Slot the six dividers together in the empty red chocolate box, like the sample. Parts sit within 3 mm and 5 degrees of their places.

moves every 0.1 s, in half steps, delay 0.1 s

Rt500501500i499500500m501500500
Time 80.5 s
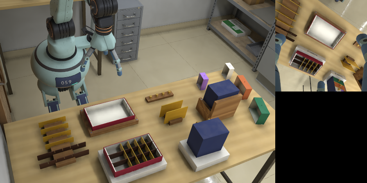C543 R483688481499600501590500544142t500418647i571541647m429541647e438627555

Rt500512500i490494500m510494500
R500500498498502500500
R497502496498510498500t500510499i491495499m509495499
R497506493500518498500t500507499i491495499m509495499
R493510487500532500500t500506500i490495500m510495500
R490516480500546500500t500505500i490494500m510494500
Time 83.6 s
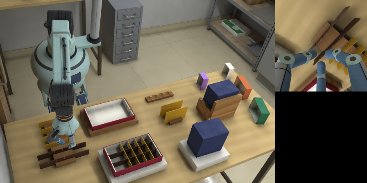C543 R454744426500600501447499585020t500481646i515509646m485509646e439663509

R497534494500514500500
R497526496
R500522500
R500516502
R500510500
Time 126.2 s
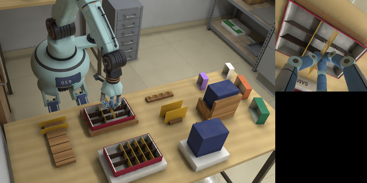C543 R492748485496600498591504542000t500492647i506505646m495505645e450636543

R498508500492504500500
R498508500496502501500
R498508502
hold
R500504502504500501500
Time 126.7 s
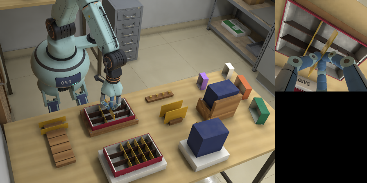C543 R492750485496600492591507540000t500492647i506505646m495505645e450635544

R500508500507500503500
R501510496507500503500
R501510496
R500510498
R500508500500500500500
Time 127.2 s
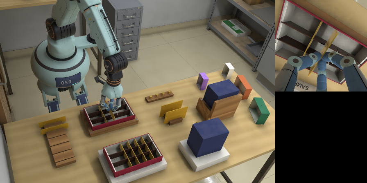C543 R492752485494600496591507540000t500492647i506505646m495505645e452637541

R500508500
R500508500
R500510500
R500510500
R500510500
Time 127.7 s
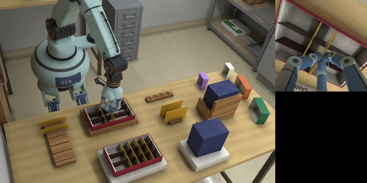C543 R492755485494600496591507540000t500492647i506505646m495505645e453638540

R500508500t500515492i486491490m513489491
hold
hold
hold
Rt500507496i493495495m507494495
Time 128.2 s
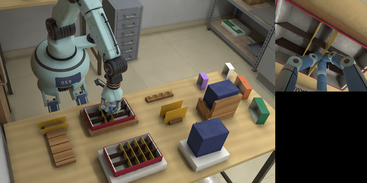C543 R492756485494600496591507540000t500493647i506505646m494505646e453639540

Rt500499500i500499500m501500500
Rt500498500i502501500m498501500
Rt500496500i503502500m496502500
Rt500495499i503502500m496501500
Rt500495499i503501500m496501500
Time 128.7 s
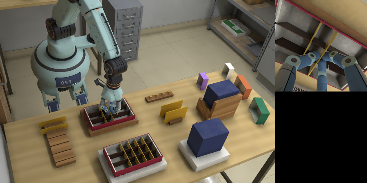C543 R492756485494600496591507540006t500489647i509507646m492507646e453639540

Rt500498500i503500501m497500501
Ri502500500
R500496500
R500486500m498500500
R496474499500502500500m499500500
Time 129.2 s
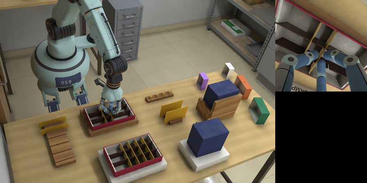C543 R492756485494600496591507540012t500486647i512507646m489507647e453638540

R489466496500508500500
R473470489502520500500
R451484479502536498500
R431496468502552498500
R417500461500564498500
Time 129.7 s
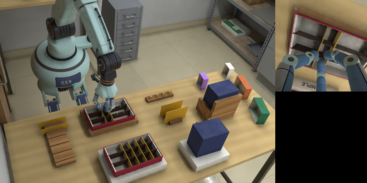C543 R484749481495600498598506520012t500486647i512508646m488507646e449636542

R409500460500570498500
R407500461499572496500
R407500459499570496500
R407500459500570498500
R409500460500570498500
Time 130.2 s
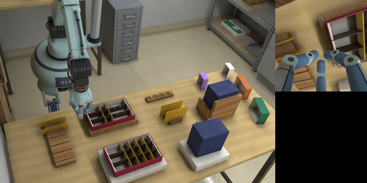C543 R459749470498600501589502455012t500486647i512508646m488507646e440635538

R407500459498572498500
R416504463498564498500
R427510469498554498500
R447514478498540500500
R471516487498522500500
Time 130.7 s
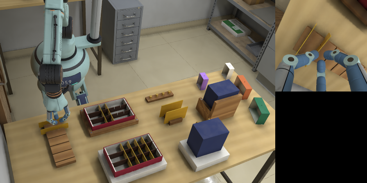C543 R436751460500600500548500412012t500486647i512508646m488507646e432637532

R489512494498510500500
hold
R500502500
hold
hold
R500506502t500496499i504502500m496502500
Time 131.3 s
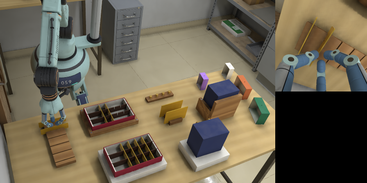C543 R434753459500600499542500409012t500486647i512508646m488507646e431639530

R500512502
R502518500t500497500
R502522500
R500524500
R500522500
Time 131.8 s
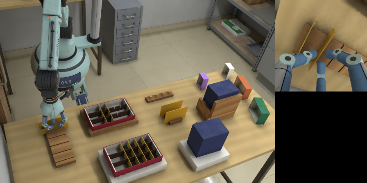C543 R434757459500600500542500409020t500482647i516510646m484509646e431640528

R500516500
R500508500
R500504500
hold
hold
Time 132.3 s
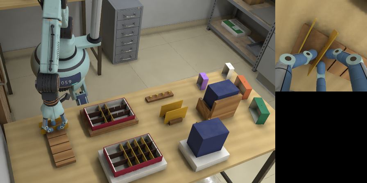C543 R434760459500600499542500409021t500482647i516510646m484509646e431641527

hold
Rt500505500i496497500m504498500
hold
Rt500505500m504498500
Rt500505500i496498500m504497500
Rt500505500i496498500m504497500
Rt500505500i496498500m504497500
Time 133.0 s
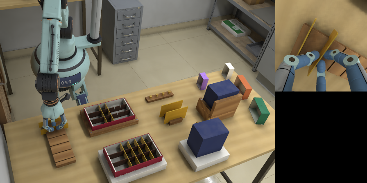C543 R434760459500600499542500409010t500488647i512507646m488507647e431641527

Rt500501500i496497500m503499500
Ri495497499m500500499
Rt500500499i495496499m500500499
Rt500505498i497497498m505497498
Rt500511495i492494494m511493494
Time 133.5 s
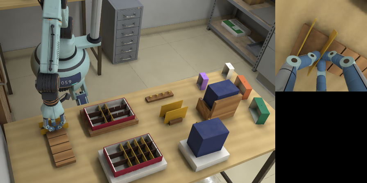C543 R434760459500600499542500409004t500489647i507505647m490506647e431641527

Rt500515492i487491490m516490490
R500494500t500515492i485490489m515490490
R500484500
R500464500i486490490m513490491
R500438500
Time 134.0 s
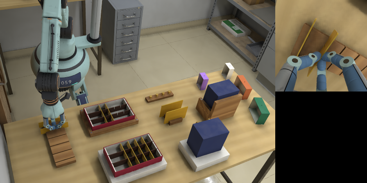C543 R434759459500600499542500409000t500492647i506505646m494505646e431641527

R509432506500494500500
R525446514502482502500
R549468521502466502500
R577486530502448502500
R593498541502438502500
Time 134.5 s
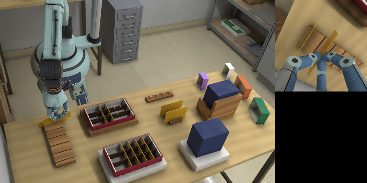C543 R440745462499600500554500416000t500492647i506504646m494505646e432635536

R604500545502430502500i487489490
R607500547500426500500
R607502547500426500500
R607500547502426502500
R604500545502428502500
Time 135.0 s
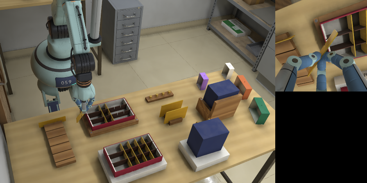C543 R467744474498600500594502467000t500492647i506504646m494505646e441633541

R602500546500430500500m512489491
R598500544500432500500
R584504537500444500500
R562512527500458500500i488488491
R538516515502474500500
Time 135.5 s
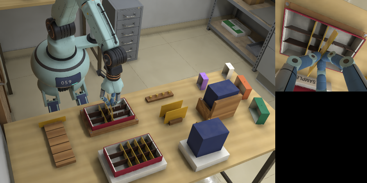C543 R494745486496600498595504530000t500492647i506504646m494504646e450635544

R518516507502488500500
R504512501
R500506500
hold
hold
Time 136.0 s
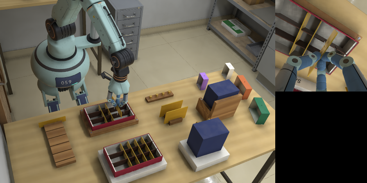C543 R499748488496600499591504542000t500491647i506504646m494504645e453637543

hold
R500504502496502499500
R500508502491502498500
R498510502m511488491
R498510502496500501500
R498508502
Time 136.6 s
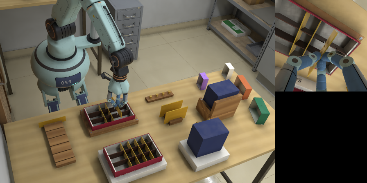C543 R499749488497600495591504541000t500491647i506504646m494504645e453636544

R498504502500500500500
R500504500504500501500
R500508500507500503500
R500510498507500503500
R500510498i485491489m515491490
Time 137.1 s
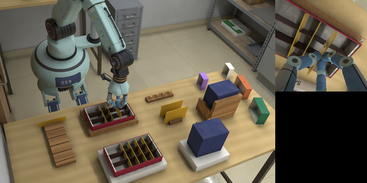C543 R499751489496600496591505541000t500491647i506504646m494504646e454637543

R502508500
R502508500
R500510500
R500510500
R500508500
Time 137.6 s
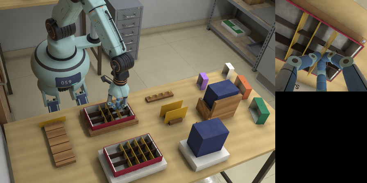C543 R499754488495600498591505541000t500492647i506504646m494504645e455638541

R500508500
R500508500
R500508500
R500506500
hold
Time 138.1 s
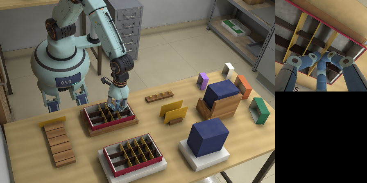C543 R499756488496600498591505541000t500492647i506504646m494504645e456639540

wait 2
Rt500507496i493495495m507495495
Rt500499500i499500500m501500500
Rt500498500i502501500m498501500
Rt500496500i503502500m496502500
Rt500497499i504502499
hold
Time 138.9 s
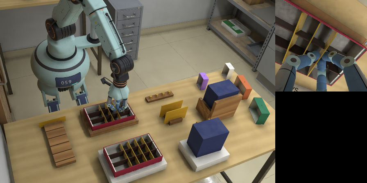C543 R499756488496600498591505541005t500488647i508506646m492506646e456639540

Rt500498500i503501500m498501500
Rt500499500m498500501
R500494500
R500486500i501500501
R496476499502504502500
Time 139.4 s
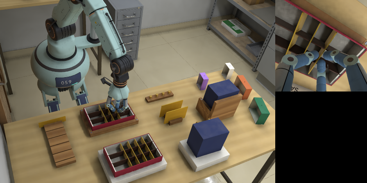C543 R499756488496600498591505541011t500486647i511507646m489507646e456639540

R487464496502508500500
R468468490500520500500
R440484483500538500500
R416496475500552498500
R397500471500564498500
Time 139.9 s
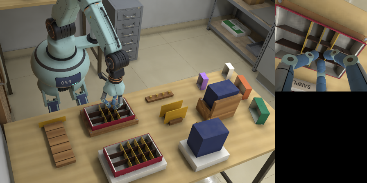C543 R492749486495600499597505526012t500486646i512507647m488507647e451636542

R390500470500570498500
R388500468500572498500
R388498468500572498500
R386500469500572498500
R386500469498572500500
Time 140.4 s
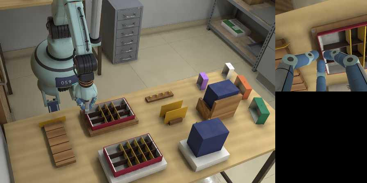C543 R463749478498600501592502462012t500486646i512507647m488507647e440633542

R388500470498570500500
R397504473498564500500
R414510476498554500500
R437514481498542500500
R466516490498522500500
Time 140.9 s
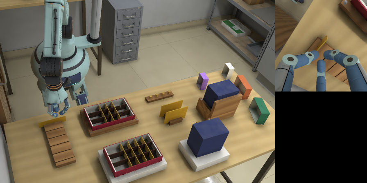C543 R434750470500600500552500414012t500486646i512507647m488507647e431633539

R485512497500510502500
R496506499
hold
hold
hold
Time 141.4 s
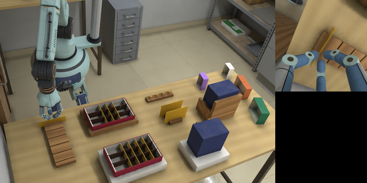C543 R429753469500600500542500409012t500486646i512507647m488507647e429634536

R502506500t500496500i504502500m496502500
R504512499
R504518499
R500522500m498501500
R500524500
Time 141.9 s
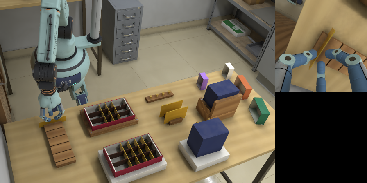C543 R430756469500600500542500409020t500482646i515509647m485509647e430635535

R500522500
R500516500
R500510500
hold
hold
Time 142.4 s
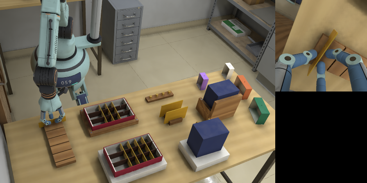C543 R430760469500600500542500409020t500482646i516509647m484509647e430637532

hold
Rt500505500i495497500m504498500
hold
Rt500505500i495497500m504498500
Rt500505500i495497500m505497500
Rt500505500i495497500
Rt500505500i495497500m505497500
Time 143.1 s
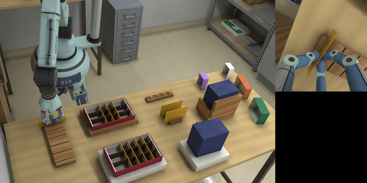C543 R430760469500600500542500409009t500488647i510506647m488507647e430637532

Rt500499500i499499500m505497500
Rt500499499i500499499m506497499
Rt500505498i495496497m504497497
Rt500511495i488493493m509494493
Rt500515493i483490489m514491489
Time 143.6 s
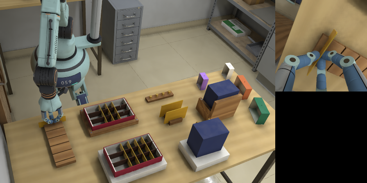C543 R430760469500600500542500409003t500489647i508505647m494504647e430637532

Rt500515492i483489488m515490489
R500494500t500514493
R500484500
R500464500m515491490
R500438502
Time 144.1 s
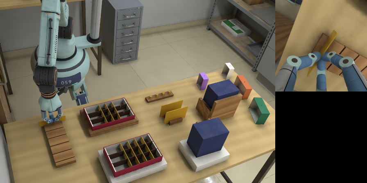C543 R430759469500600500542500409000t500491647i506504646m494504646e430637533

R513432506500494500500
R532448510500482500500
R560468517500464500500
R588486526500448502500
R610498532502436502500
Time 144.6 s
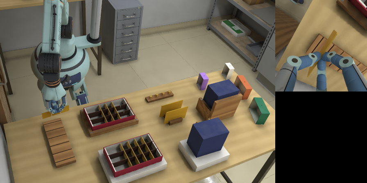C543 R437745471500600500555500416000t500492647i506504646m494504646e431631542

R619500534502430500500
R621500536502430500500
R623500536502430502500
R623502536500428502500
R623502538500426500500
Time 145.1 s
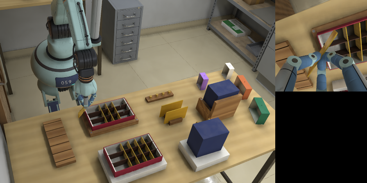C543 R469744481497600500594503466000t500492647i506504646m494504646e441631545

R623500538502428500500
R617500535502434500500
R601504530500442500500
R574510523500456500500
R543516512500474498500
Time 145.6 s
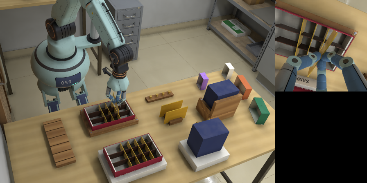C543 R501745490496600499595504530000t500492647i506504646m494504646e453635545

R519518504500488498500
R506512501
R500506500
hold
hold
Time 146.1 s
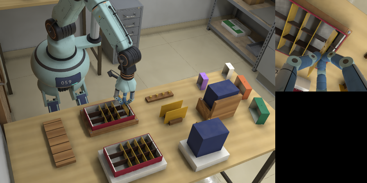C543 R507748492497600498591504542000t500492647i506504646m494504646e456638544

hold
R500502500
R498506502496502499500
R498510502493502497500
R500510502495500497500
R500508500
